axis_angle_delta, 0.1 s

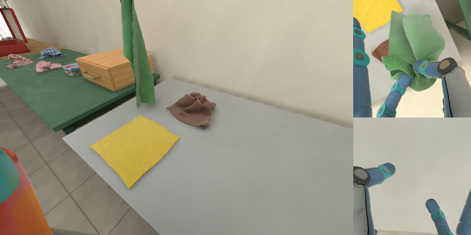R 402 -237 259, 0 0 -100, 62 78 0, 60, tips 0 -37 124, 96 0 109, 0 36 123, -92 0 112. L 511 496 488, -1 0 -100, -22 98 0, 6, tips 0 12 121, 81 0 120, 0 -7 119, -76 0 121. Base. Head 34 40. Camera 146 48 406, 63 43 -65, 57 -82 0

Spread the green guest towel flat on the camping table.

right position: 0.0 0.0 0.0; gripper: 5.9; index: 0.0 0.0 0.0; middle: 0.0 0.0 0.0; ring: -0.4 0.0 -0.4
left position: 0.0 -0.1 0.0; rotation: 0.68 -0.07 -0.73 0.2; gripper: 0.0; thumb: 0.0 -2.0 -1.4; index: 0.4 0.0 -0.3; middle: 0.0 2.4 -1.9; ring: 0.0 0.0 0.0
head: 0.0 0.1
